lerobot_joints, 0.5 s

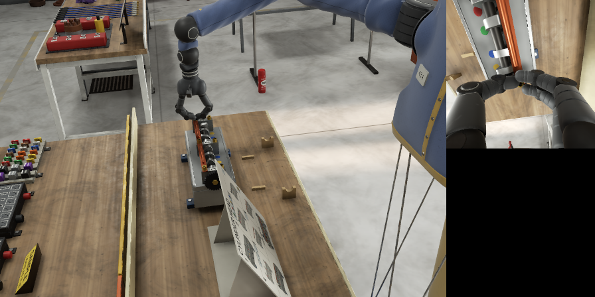R joints 101 64 -114 89 -77 4 131, 743 -612 175, 0 0 -100, 96 -28 0, 0, tips 0 -14 160, 15 0 155, -15 13 162. Torso joints 809. Base. Camera 873 1090 1081, -12 -84 -52, -98 17 -5
{"j1.pos": 101.4, "j2.pos": 64.4, "j3.pos": -113.7, "j4.pos": 89.3, "j5.pos": -76.8, "j6.pos": 4.5, "j7.pos": 130.9, "grip.pos": 0, "thumb_x.pos": 0.0, "thumb_y.pos": -13.7, "thumb_z.pos": 159.9, "index_x.pos": 15.2, "index_y.pos": -0.2, "index_z.pos": 155.0, "middle_x.pos": -15.2, "middle_y.pos": 13.4, "middle_z.pos": 161.9, "t1.pos": 808.6, "forward.pos": 0.0, "left.pos": 0.0, "turn_left.pos": 0.0}

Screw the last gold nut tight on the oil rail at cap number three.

{"j1.pos": 101.0, "j2.pos": 64.2, "j3.pos": -113.3, "j4.pos": 88.7, "j5.pos": -76.8, "j6.pos": 4.3, "j7.pos": 144.2, "grip.pos": 0, "thumb_x.pos": 0.0, "thumb_y.pos": 3.7, "thumb_z.pos": 148.5, "index_x.pos": 15.2, "index_y.pos": -3.1, "index_z.pos": 153.0, "middle_x.pos": -15.2, "middle_y.pos": -5.8, "middle_z.pos": 150.6, "t1.pos": 808.3, "forward.pos": 0.0, "left.pos": 0.0, "turn_left.pos": 0.0}
